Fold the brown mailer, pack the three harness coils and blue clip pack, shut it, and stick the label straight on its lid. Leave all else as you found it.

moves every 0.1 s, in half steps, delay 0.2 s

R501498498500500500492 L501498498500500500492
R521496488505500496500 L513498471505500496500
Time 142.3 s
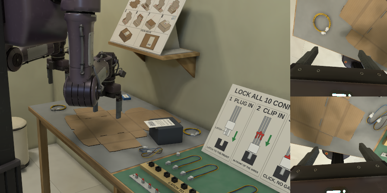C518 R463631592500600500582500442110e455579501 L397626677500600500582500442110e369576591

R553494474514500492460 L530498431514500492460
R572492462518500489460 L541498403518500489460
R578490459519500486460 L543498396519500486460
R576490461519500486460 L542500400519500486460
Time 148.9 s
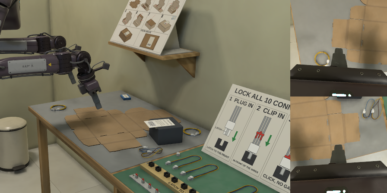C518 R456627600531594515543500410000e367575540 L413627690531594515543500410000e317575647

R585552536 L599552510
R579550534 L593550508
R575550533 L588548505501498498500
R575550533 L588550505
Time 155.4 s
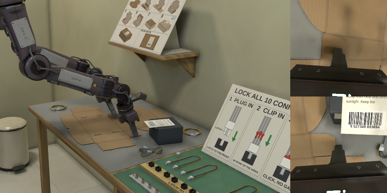C518 R493662612531594515543500410000e404576562 L465661674543590492541472413000e360575664

R496502509
R495500513
R494500515
R493498512
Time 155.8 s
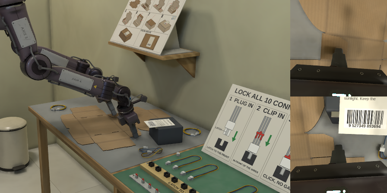C518 R492664613531594515543500410000e404576563 L465661674543590492541472413000e360575664

hold
R493494512507498503500
R493488512514498508500
R492480514522498510500
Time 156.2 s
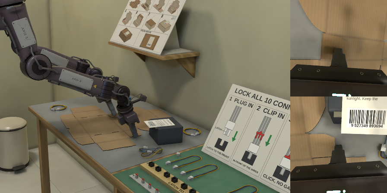C518 R492663613531594516542501409000e404576563 L465661674543590492541473413000e360575664

R491476518527498512500
R490474522531500514500
R488474525533500515500
R486476531535498515500
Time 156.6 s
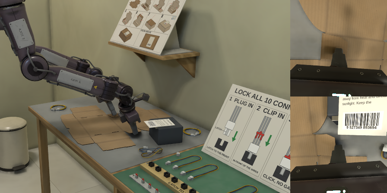C518 R492659614524592530542518411000e402576564 L465661674543590492541473413000e360575664

R482478536534498517500
R479480543522498510500
R483476540506500502500
R479478539494500498500
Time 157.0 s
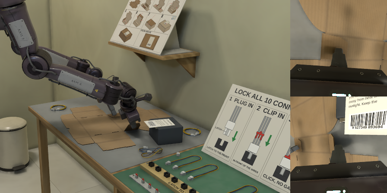C518 R489653620513585551539543419000e404575570 L465661674543590492541473413000e360574664

R477484545489500496500
R475494550486500492500
R474504552486500492500
R475518548488500493500
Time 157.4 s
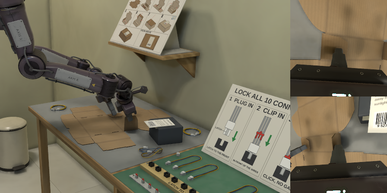C518 R484649631516587546540536416000e397576573 L465661674543590492541472413000e360575664

R479528545489500494500
R482538536493500497500
R487542527
R492540516
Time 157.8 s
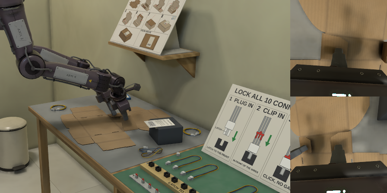C518 R479655641520590538542528413000e397576573 L465661674543590492541472413000e360575664

R495534509
R499520504
hold
hold
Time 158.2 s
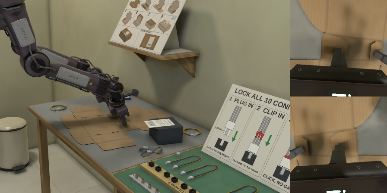C518 R478661643520590538542528413000e400575575 L465661674543590492541472413000e360574664

hold
L493514495
L491492501502500505500
L486466510506500507500
L488444521512500507500
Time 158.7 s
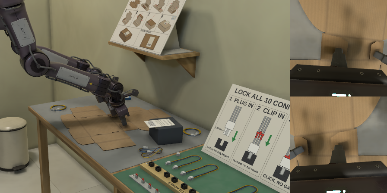C518 R478661643520590538542528413000e400575575 L464661674543590492541473413000e359575664

R496508499 L486438525518500509500
R499488491496500499500 L487428523520500510500
R504464484493500497500 L485426516518500509500
R509446478488500493500 L481460471506500502500
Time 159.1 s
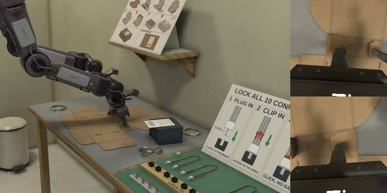C518 R478661643520590538542527413000e399576575 L461649678537593502543485411000e353577666

R508438473482500491500 L473500424491500495500
R506428472480500490500 L471520401486500492500
R515422478480500490500 L476524399484500492500
R545448494480500501500 L482530401484500492500
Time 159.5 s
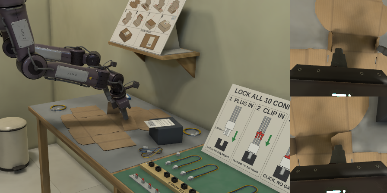C518 R480651639524593529543517411000e397577571 L458643672536593504543487410000e348578665

R575480511481500512500 L490536408484500492500
R572512519484500513500 L496544437485500494500
R553534514487500512500 L498552461487500495500
R536544507489500511500 L498550471489500494500
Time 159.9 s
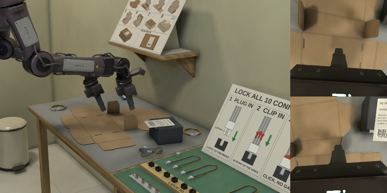C518 R492640638522597514543503410000e412571577 L454651648542590492542473413000e343578654

R509556499 L494538483
R479566488497500501500 L496526494
R465534485 L496522499
R469484486 L497518501498500499500
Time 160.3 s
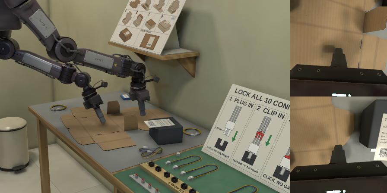C518 R498653639515599508543500410000e422563584 L454661643545588486541466415000e345578653

R468464484501500496500 L497516501
R465464480502500494500
R454470474503500493500
R444474472505500491500
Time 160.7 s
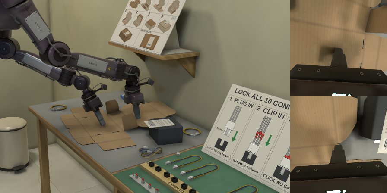C518 R492649637519598509543500410000e412571576 L454663643546588485540465415000e346577653

R436488467503500493500
R434500466502500494500
R436512467501500496500
R439520468
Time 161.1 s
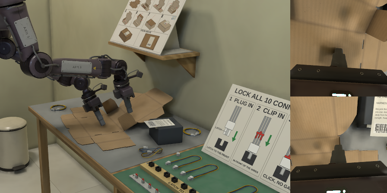C518 R482642631528595513543500410000e398577563 L454663643545588485540465415000e347577653

R446530473
R455534479
R471530485 L497514501
R490522492
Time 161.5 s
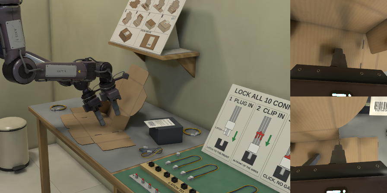C518 R469644626529595514543500410000e390578555 L454663643545588485540465415000e347577653

R501516498
hold
hold
R506510500
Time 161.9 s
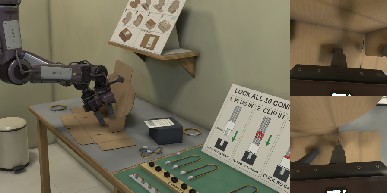C518 R467646624529595514543500410000e389578554 L454663643546588486540465415000e347577653

R528494511
R555474523 L497510501501500503500
R573476532499500504500 L488478504505500504500
R570488529497500507500 L475440510511500506500
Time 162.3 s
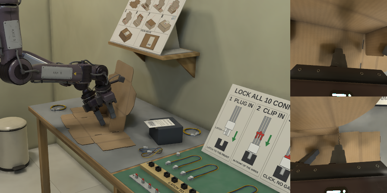C518 R470644626528595514543500410000e393578558 L454663643546588486540465415000e347577653

R535484487 L451432527512500507500
R494470442 L426450543511500506500
R456478425501500496500 L412468552511500504500
R431500433502500494500 L410478556513500505500e426494536
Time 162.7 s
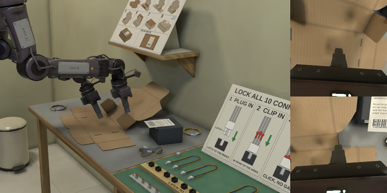C518 R483641629525596512543500410000e399577564 L449654646542590491542472414000e338578654

R423520443 L415488562513500505500
R423530449501500498500 L419494566512500507500
R424536452501500496500 L421502566512500507500
R423538454 L420510564511500506500
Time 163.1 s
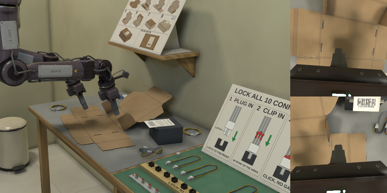C518 R467640612527595513543500410000e380578548 L428648660538592501543483411000e317576662

R422540453501500498500 L420520564511500506500
R423544454501500496500 L425528562513500505500
R439560464 L440548552513500505500
R458570476501500498500 L457564539511500506500
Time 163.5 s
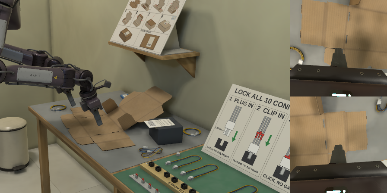C518 R451649602530594514543500410000e368573534 L411651675534594508543493410000e304572667

R479558488 L477556521507500505500
R493536495 L493534506
R498516499 L498514499
hold
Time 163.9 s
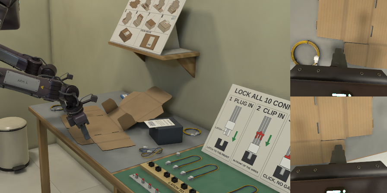C518 R443662598531594514543500410000e367572533 L403663682531594515543500410000e305572670

hold
R496510499 L507502492500502500500
R496514499 L516500487500504500500
R496516499 L518500487
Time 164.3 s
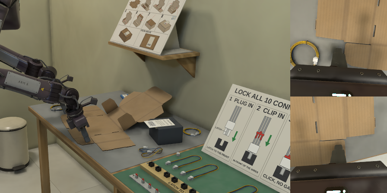C518 R443663598531594515543500410000e367572534 L403663682531594515543500410000e305572670

L510498495498500499500
L508494495493500497500
L505486491486500492500
L507478488476500489500
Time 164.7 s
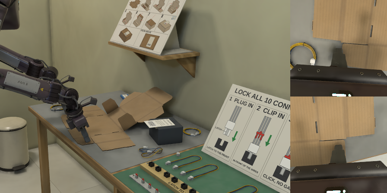C518 R443663598532594515542500409000e367572534 L405663681531594514542499409000e307572669

L508472486471502487500
L510472480470502484500
L511472476468500483500
L513474471465500485500
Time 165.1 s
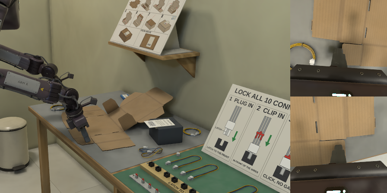C518 R443663598532594514542499409000e367572534 L406659680539592497541480411000e305572663

L515476465467500485500
L518476458
L517476460498500499500
R496516499 L519480456507500503500
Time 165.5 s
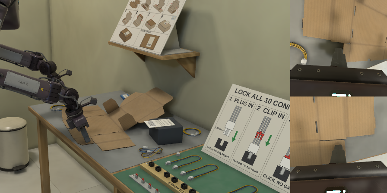C518 R443663598532594514542500409000e367572533 L408653675548585477538457418000e307573659

L522486453511502504500
L524496449514500508500
L524506447514500508500
L523518451513500505500
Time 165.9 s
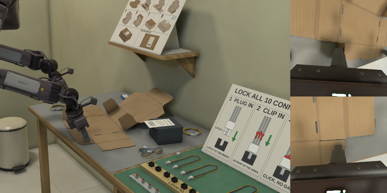C518 R443663598532594515542500409000e367572534 L412650665546587482538463416000e307573656

L521530457511500504500
L515538465507500503500
R497512497e508500497 L512544475
R504496489 L506542485
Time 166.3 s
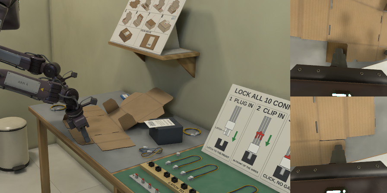C518 R443663598532594515543500409000e367572534 L417655654542590491540472413000e310574657

R511482476499502502500 L503536493
R520486465 L501520496
R517504460 L494520498499500502500
R512514475
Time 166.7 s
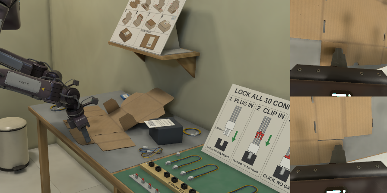C518 R445661594531594515542500409000e367571531 L419661652543590491540473413000e313575657

R506514496
R502508507
R496504509
R494500511
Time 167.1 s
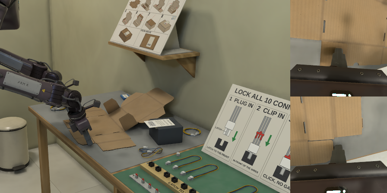C518 R447663590531594514542500409000e367571531 L419661652543590491540472413000e313575657

R492500514
hold
R495498513
R495494513509500504500
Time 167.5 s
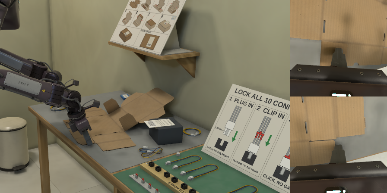C518 R446663591531594514541499409000e367572532 L419661652543590491540473413000e313575657

R494486515517498506500
R494478517524498511500
R492474521529498513500
R491472524533500515500
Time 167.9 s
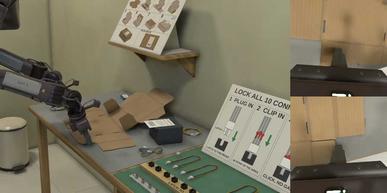C518 R446662591528594520541507409000e364571533 L419661652543590492540473412000e313575657

R489474528535500515500
R485476533535498515500
R484480537533498515500
R487490529522498510500
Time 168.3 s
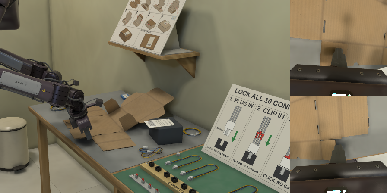C518 R445656593520590539539529413000e362572537 L419661652543590492540473413000e313575657

R492500522511498504500
hold
R494508515
hold
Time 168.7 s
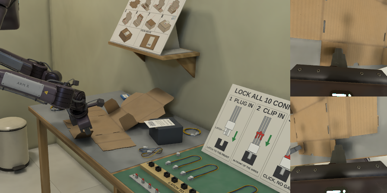C518 R444652596514584553537545419000e364573539 L419661652543590492540473413000e313575657

R491502524499500502500
R483490539496500500500
R476488553493500497500
R479484550489500494500
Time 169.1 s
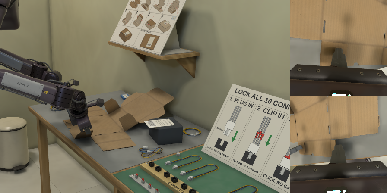C518 R443651598514584552537544419000e363573540 L419661652543590492540473412000e313575657

R478492552488500493500
R478502552486500492500
R477514549487500495500
R478526547489500496500
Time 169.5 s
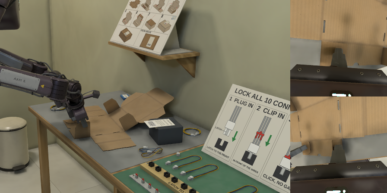C518 R438650610517588545539536415000e358572542 L419661652543590491540472413000e313575657

R483536540491500495500
R487542529
R491542518
R496536509
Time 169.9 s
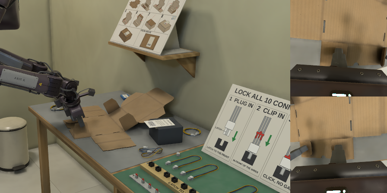C518 R434655619520590538540528413000e360573543 L419661652543590491540472413000e313575657

R499524504
R499514502 L495518496
L493502502500500504500
L491476507504500506500
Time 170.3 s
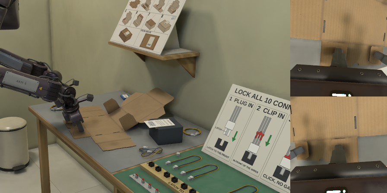C518 R432661621521590538540527413000e362574544 L419661652543590491540472413000e313575657

R499514502499500502500 L489452517510500508500
L488442525516500508500
R501498496498500499500 L488436527520500510500
R504474489494500498500 L490424526520500510500
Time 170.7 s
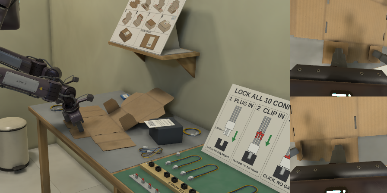C518 R432661621521590538540528413000e362574544 L417654654539592497541479411000e310574660

R511452483489500496500 L465438508516500508500
R511444476484500492500 L422472481512500509500e474478576
R508434473480500490500 L406514473508500507500e473476560
R508422473480500490510 L418550480508500507500
